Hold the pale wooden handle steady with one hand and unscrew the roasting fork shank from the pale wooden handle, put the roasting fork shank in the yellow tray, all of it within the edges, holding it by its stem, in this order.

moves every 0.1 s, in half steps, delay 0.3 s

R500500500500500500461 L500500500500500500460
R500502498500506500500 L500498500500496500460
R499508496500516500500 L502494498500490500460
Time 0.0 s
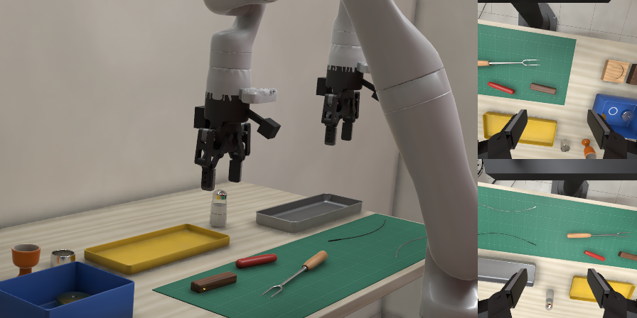C510 R556562659500600500453500412085e632467672 L498572581500600500453500412085e539471517

R495516489500528500500 L506486499500482500500
R492526483502538500500 L512480498500474500460
R491536475502542500500e478504483 L517470496500470500460
R490546468500544500500e474504470 L519462494500468500473
R486550466500544500500e473504462 L519460496500468500500
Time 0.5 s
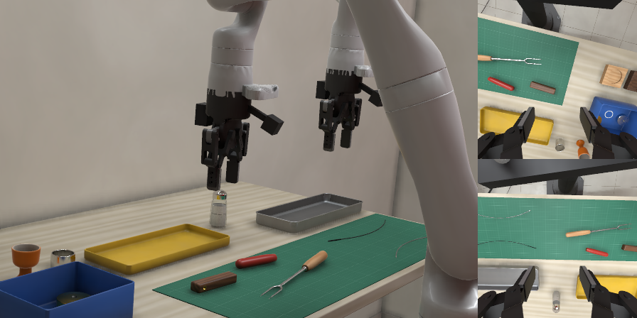C510 R555564657500600500439500421059e631467671 L499570581500600500462500407060e540470517

R486552466502544500500e471506458 L521460495500468500500
R486552466502544502500e472506456 L523458495500470500500
R486554466502544502500e472508454 L523456495500470500500
R486554468502544502500e469510458 L523458495500468500500
R488556468502544500500 L523458497500468498500
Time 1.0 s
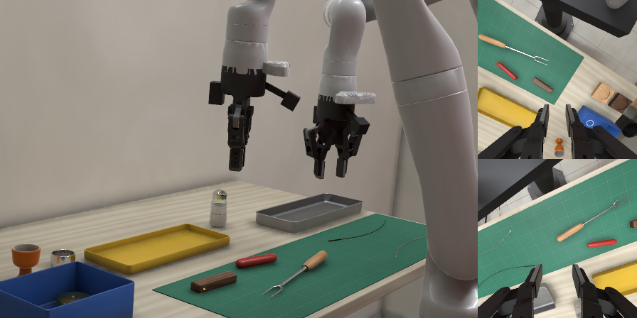C510 R552578649501600501412502453046e623469663 L504559579500600500492500400026e549467516

R489558474502544502500 L521458497500470498500
R491562479502544502500 L519458494500470500500
R496562487502544502500 L521460495500470500500
R499558492502544502500 L521462495498470498500
R500548498502544502500 L517468496498468498500
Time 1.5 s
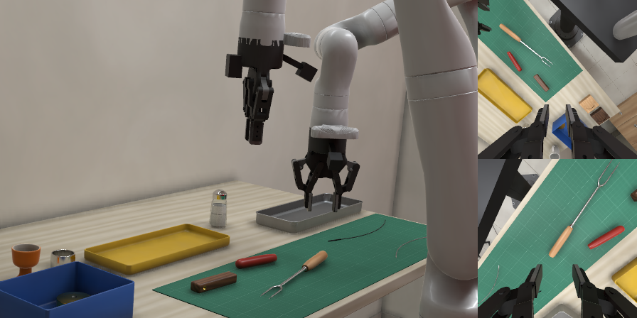C510 R548593640502600503400502495046e614472653 L510547578500600500522500402026e557465515

R498538500502544502500 L512474498500468500500
R500526500502538502500 L508484497500474500500
R500516500500528502500 L506490499500480500500
R500508500500516500500 L502494500500488500500
R500504502500508500500 L500498500
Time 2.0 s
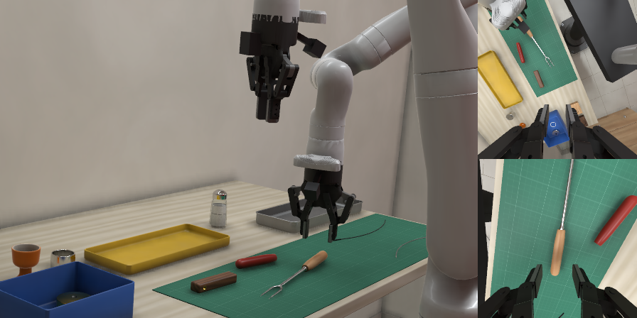C510 R548606639502600504406501533046e606477647 L515539577500600500548500412026e562464514

hold
hold
R500502500
R500512500
R500524500
R502534500500502500500
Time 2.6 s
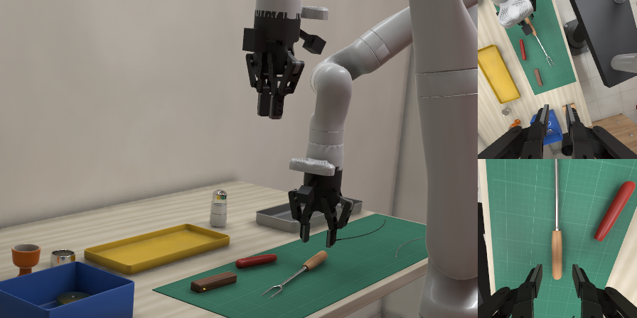C510 R548609639502600504412500547046e605477646 L516537577500600500556500417026e563464514

R500536500
R500532500
R500524500
R500512498
hold
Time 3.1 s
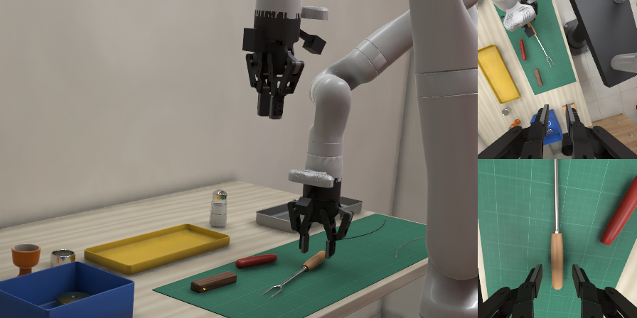C510 R548616639502600504412500548046e601480645 L516537577500600500556500417026e563464514

hold
R500500500500500500460
R500500502500500500460
R500500502500500500460
hold
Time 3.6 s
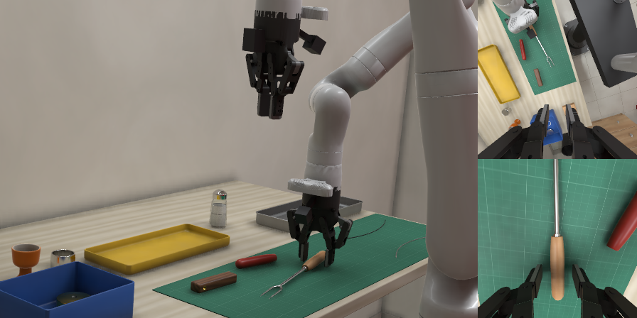C510 R548619639502600504412500548046e599481645 L516537577500600500556500417026e563464514

hold
R500500500500500500465
hold
hold
hold
hold
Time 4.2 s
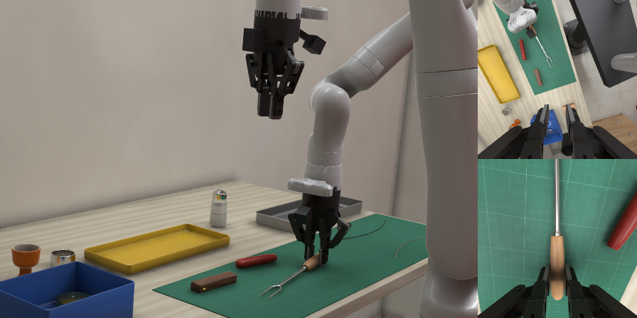C510 R548619639502600504412500548019e599481645 L516537577500600500556500417026e563464514

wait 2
R500498498
R500494498
R498488500496498497500
R500482500493494495500
R500478500483490492500e499498538 L506500503
R501472496475486489500 L513500506
R501468496469484488500 L525500511
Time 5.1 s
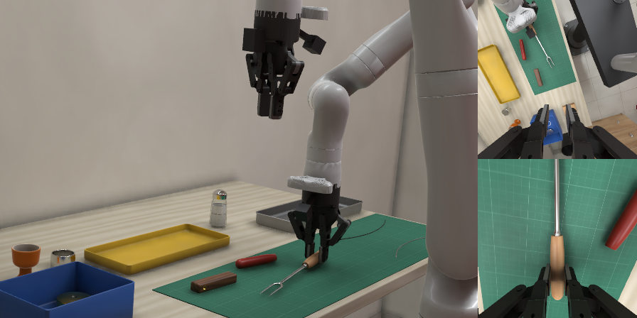C510 R548617639503600503412501547018e600481646 L516537577500600500556500417026e563464514

R499468494467482488500 L535502513
R497468492467482488500 L550502521499500504500
R494468485465482489500 L559502526501500510500
R493474477465482491500 L567502527504500519500
R490482470465484491500 L567504527503500523500
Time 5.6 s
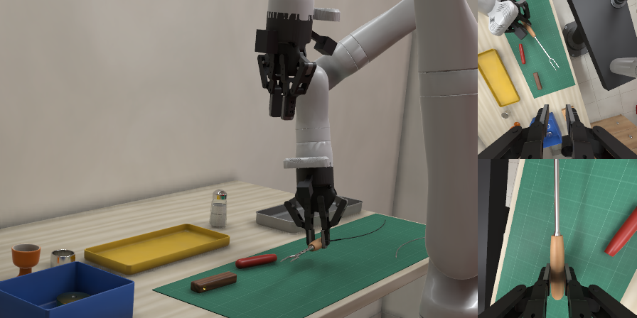C510 R548609637514597480407520530018e598482659 L522538579499600500556501417026e565463514

R488488468467484492500 L571504530503500525500
R486490470467484494500 L569504531505500527500
R488492468465486493500 L567506531505500527500
R488494468466488496500 L561508530505500525500
R488496468466488498500 L553518529503500523500e496500516
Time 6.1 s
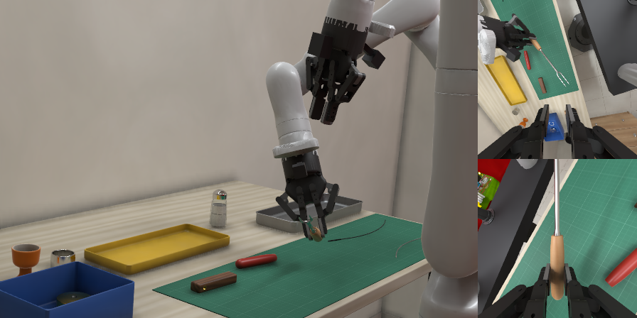C510 R545603630527585455406533506018e590490673 L540539587480598502555513418026e576462510

R488496468466488498500 L548530531503502523500e492502531
R489496474466490498500 L526548532503500525500
R491494475464490497500 L499558524505502527500
R491496477464490499500 L472560514505500525500
R494498481464490499500 L467552508503502525500
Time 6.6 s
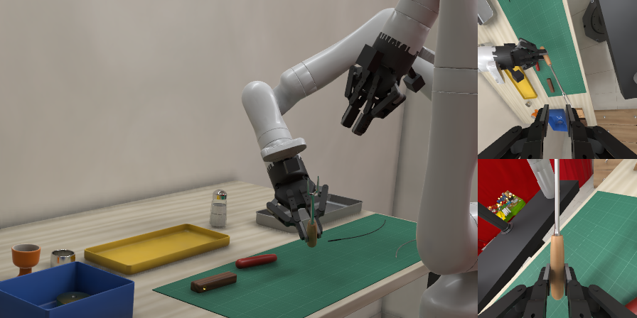C510 R542601622536566434407534483018e580504683 L555544596459591505550527418026e576462513

R493498489468494500500 L469542504502502518500
R497498492476496501500 L473534503503500508500
R501498496486498500500 L482524502502500502500
L486516498
L494508499
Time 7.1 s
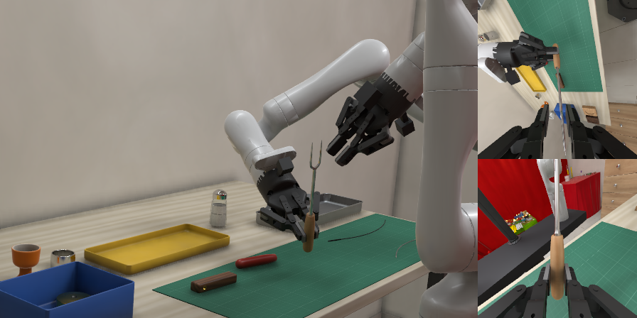C510 R540600617543543420410526466018e572522692 L548558599441581507543539419026e573463524

hold
L498500500
hold
L500500500500500500492
L496502499
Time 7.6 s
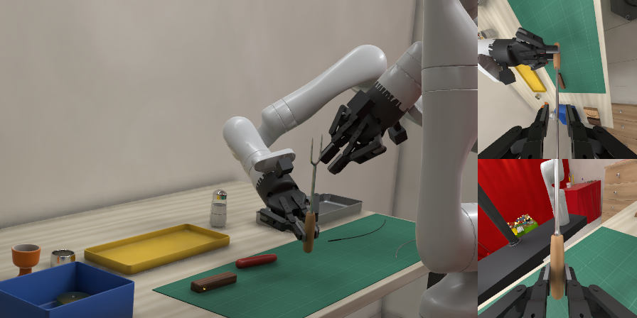C510 R540600617543540419410525465018e571526694 L546561599441580508543540419026e572463525

L488506498
L478510495
L473514492
L475512493502500500500
L479510493
L488504496
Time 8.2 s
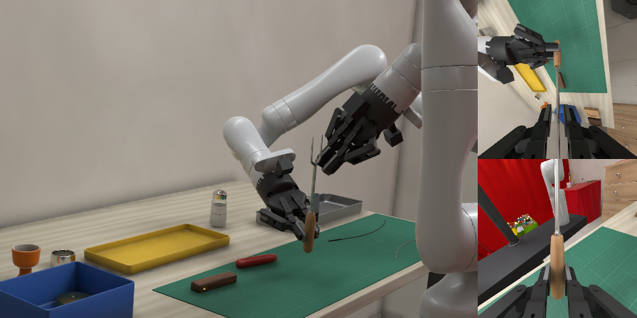C510 R540600617543540419410525465018e571526694 L543562599441580507543539419018e572463525

hold
L500500500
L500500500500500500482
L500500500
hold
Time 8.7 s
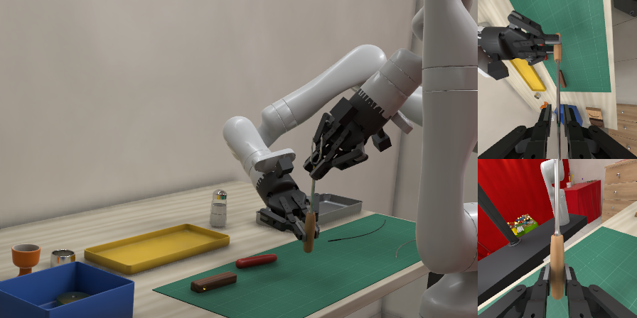C510 R540599617543540419410525465018e571526694 L538564597441580508543540419018e572463523

hold
hold
hold
hold
hold
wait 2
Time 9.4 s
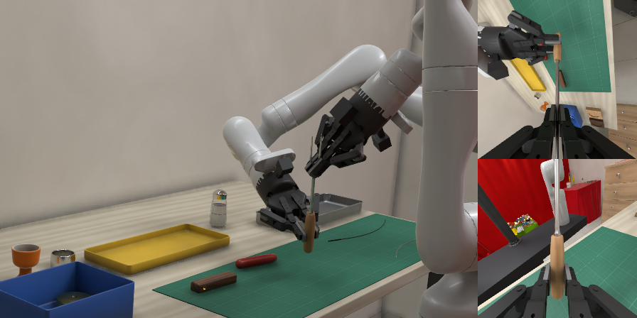C510 R540600617543540419410525465018e571526694 L538564597441580508543540419005e572463523

L500500500500496498500
L500500502499490496500
L500500502499482492500
L500500502500476488500
L500500500498468482500
L498500500497458477500
L498502500495448473500
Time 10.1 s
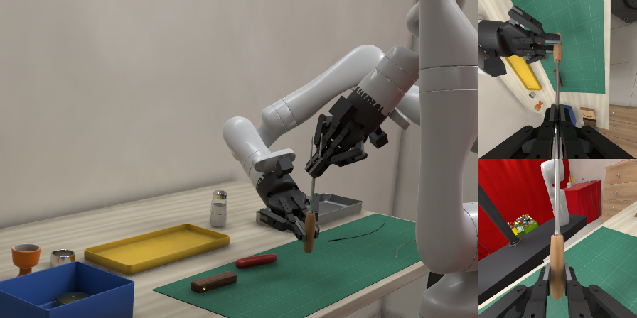C510 R540600617543540419410525464018e571526694 L538564597443582503550538422005e570464526

L498502500496440467500
L498502500495430463500
L500502500495424459500
L500502500496420457500
L500500500494418455500
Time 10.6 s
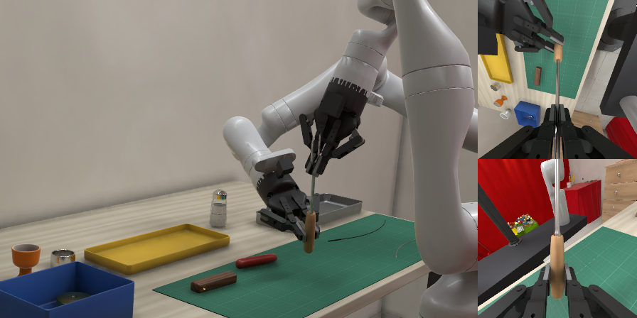C510 R540599617543540419410525465018e571526694 L538564597471593479589517457005e562467537

L498502502494420455500
L498502500496420457500
L500502500496420457500
L500500500496420457500
L498500500496420457500
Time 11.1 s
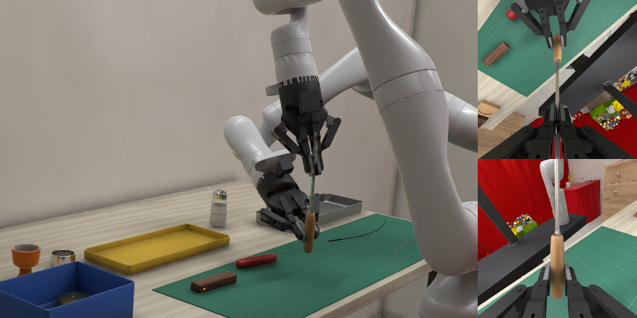C510 R540600617542540419410525465018e572525694 L538564597530592474593478530005e544476546

L500500498496420457500
L500500500496418455500
L500500500496418455500
L500500500496418455500
L500500500496420457500
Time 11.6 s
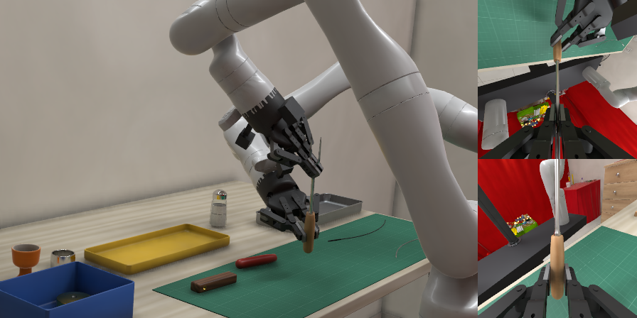C510 R540600617542540419410525465018e572525694 L538565597571569512531454583005e531479536

L500500500493422459500
L500500500495426461500
L500500498495430463500
L498500498496440467500
L498500498497458479500
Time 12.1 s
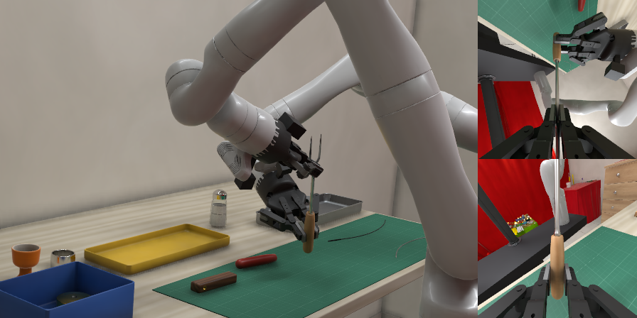C510 R540600617543540419410525465018e571526694 L538565597564542565447463576005e533474520

L498500500497478490518
L500500500499492496500
R500500500
L500502500
hold
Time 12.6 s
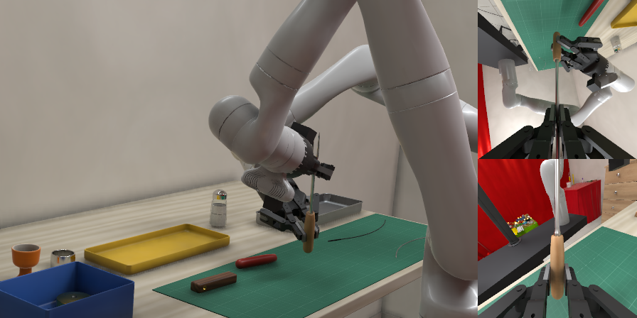C510 R540600617543540419410525465018e571526694 L538564597541532586415480548005e540470513

hold
hold
hold
L500502502500502502500
L499512504499506504500
L499520506501514506500
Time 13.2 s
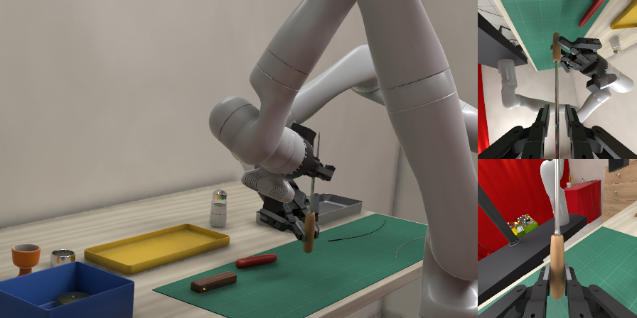C510 R540599617543540419410525465018e571526694 L538565597541532586415480548024e540470513

L497520506502524512500
L497520508504536519500
L497520510503548525500
L494518511502558531500
L496512512503568537500
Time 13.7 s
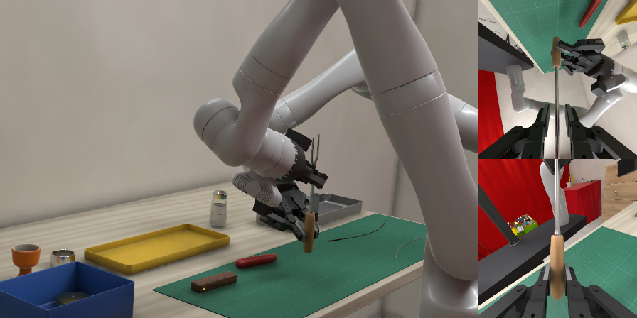C510 R540600617543540419410525465018e571526694 L538568598550534579424473559024e535473515

L497508510505576541500
L499502510504580543500
L501498508504582543489
L505496509504584545500
L503498508504584545500
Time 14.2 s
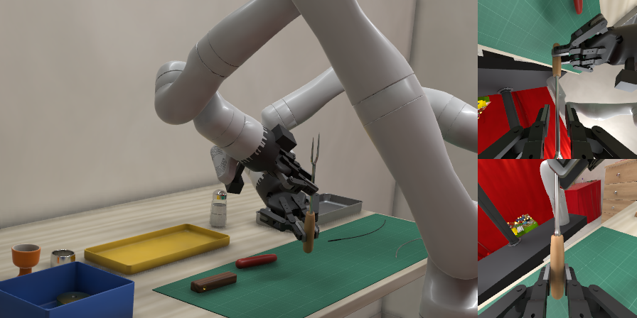C510 R540600617543540419410525465018e571526694 L536572600574553542484454587024e525480527

L505496507504582545500
L507498505504582543500
L509496505506582545500
L507498505506580545500
L508496503504580545500
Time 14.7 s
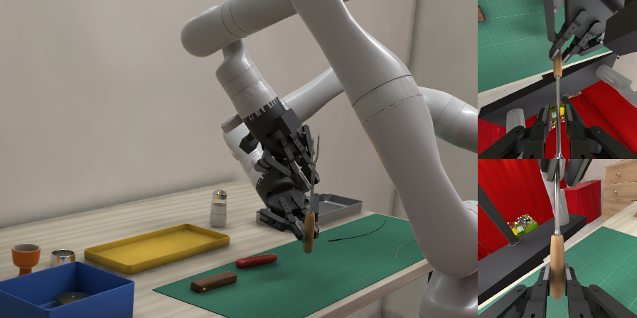C510 R540600617543540419410525465018e571526694 L537571602557581491566461565016e529483545

L508498501504582545500
L510496499506584547500
L508498497506584547500
L510498497506584547500
L509498495506582545500
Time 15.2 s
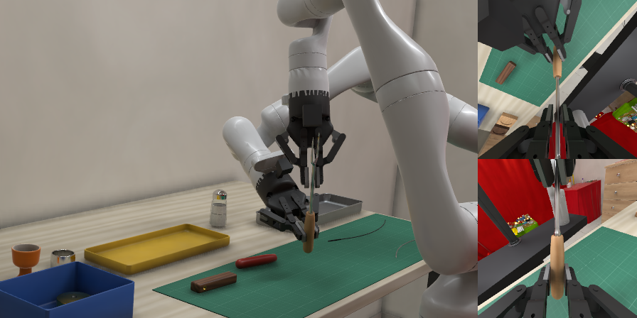C510 R540600617543540419410525465018e571526694 L538571603503596471600495495013e547477552

L509498495506580543500
L505500493507572539487
L505500495506552529500
L503500496504526515500
L502500498500498498500
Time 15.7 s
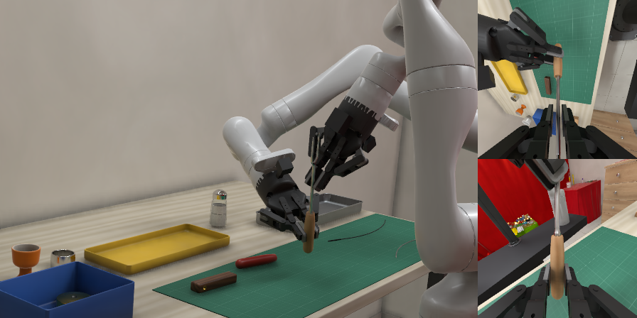C510 R540600617543540419410525465018e571526694 L540571603450586495563532430013e566468540

L500498500498472484500
L496500503496446471500
R500500500500500500500 L494498503495430463500
L494500503495422459500
L492500503496418457500
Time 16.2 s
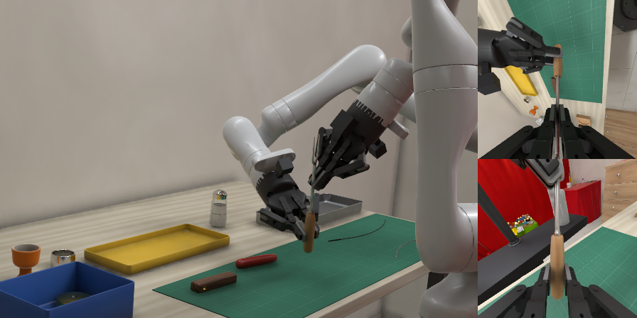C510 R540599617543540419410525465018e571526694 L541571602448586497561534428005e569466535

L492502503494416455500
L490502501494416455500
L490502499496418455500
L492502497496418457500
L492502497494418457500
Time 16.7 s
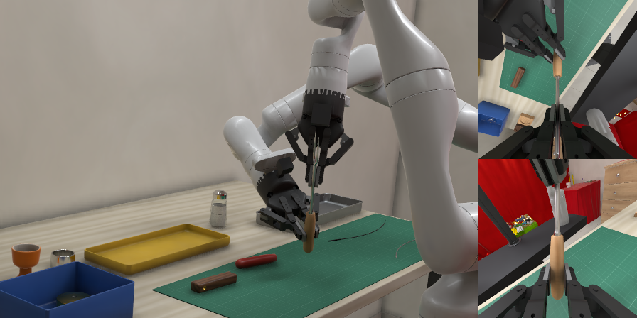C510 R540599617542540419410525465018e572525694 L539571603500596471600498492005e554474550

R500500500498498500500 L492502497494418455500
L495502495496418455500
L495502493496418455500
L497502494496416455500
L497502494494416455500
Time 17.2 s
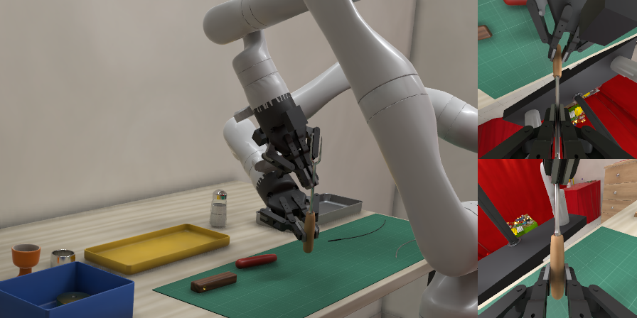C510 R540600617543540419410525465018e571526694 L537571603555583489569463562005e534482549

L499502494494416455500
L499500494496418455500
L499500494496420457500
L501502494493424459500
L503502494495428461500e516482442
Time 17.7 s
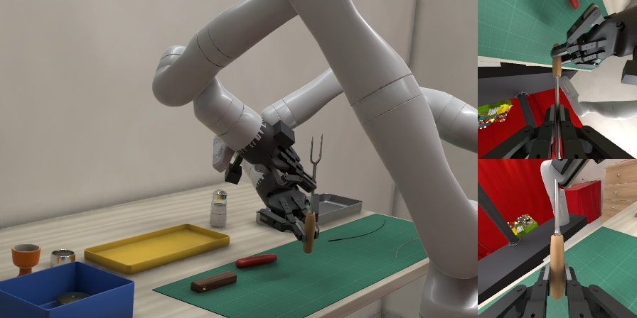C510 R540600617543540419410525464018e571526694 L537572601574555539487454588005e526481532

L501502494495432463510e513486435
L501500494496446471507e514488453
L501500496496466481500e515490478
L500500498499484492500
hold
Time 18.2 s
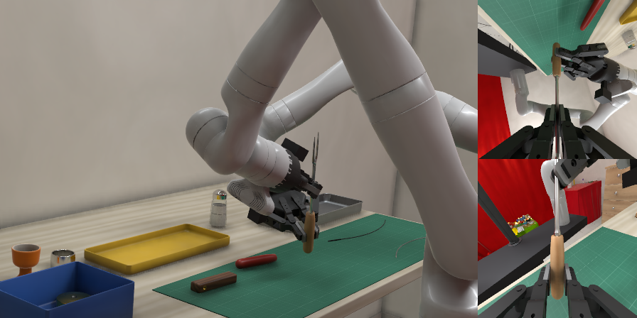C510 R540600617543540419410525464018e571526694 L537573600548534581422475557005e528476515

hold
hold
hold
L500500502501514508500
L498498502502530516500
L497498504503550525500e490510547
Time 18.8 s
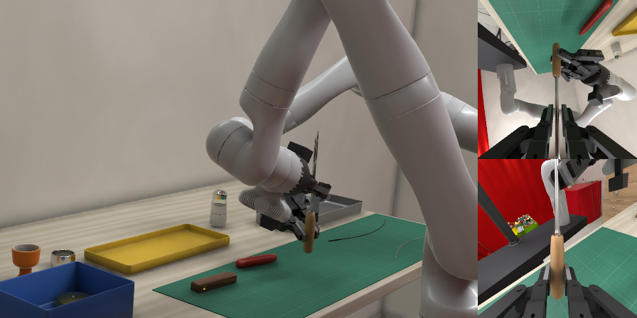C510 R540600617543540419410525464018e571526694 L537573599541532586415480548013e530475512

L497498506504564533500e487514567
L497500508503572539500e484518562
L497500506505576541500e484520556
L501498508505580541500
L501498508504582543500
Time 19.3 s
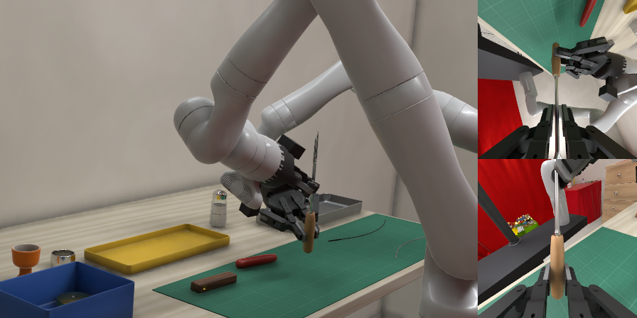C510 R540600617543540419410525464018e571526694 L537572600561539569441465572013e528477521

L503496508504584545500
L505498509504584545500
L507498507504584545500
L505498507504584545500
L507496505504582545500
